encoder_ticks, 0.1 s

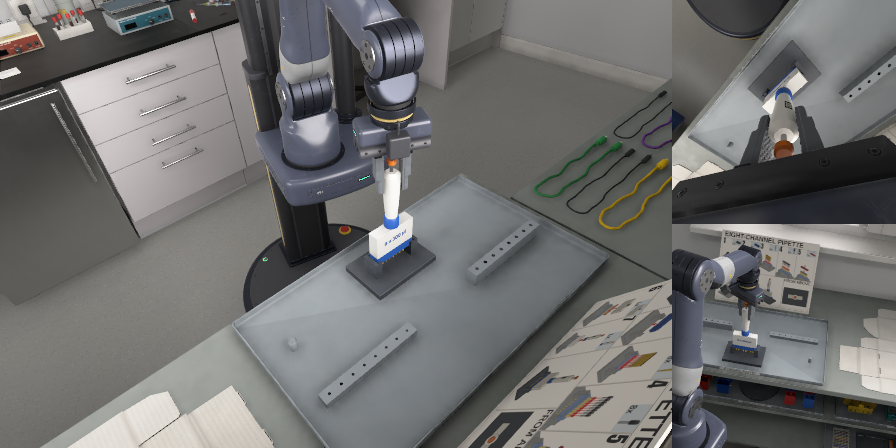R joints 0 20 87 0 73 13, 471 0 209, 0 0 -100, 23 97 0, 29. Torso joints 429. Base. Camera 990 -292 669, -69 25 -68, 41 91 -8
2050,2275,3033,2049,2882,2195,29,429,0,0,2048

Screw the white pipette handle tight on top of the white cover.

2049,2275,3034,2048,2881,2486,26,429,0,0,2048
